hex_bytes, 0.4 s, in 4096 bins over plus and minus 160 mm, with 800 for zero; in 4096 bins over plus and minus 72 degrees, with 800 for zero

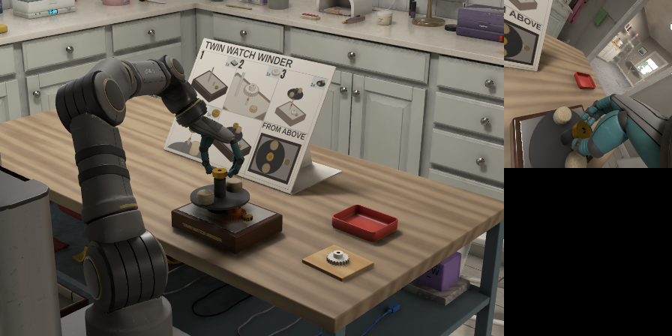R -60 605 1521, 0 100 1, 98 1 -19, 31, tips 12 17 104, 20 61 105, 5 61 105. Base. Camera 732, 0 37 93, 100 0 0

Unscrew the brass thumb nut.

8008007FC7FE8038379CE800800800800800800800800800800800800
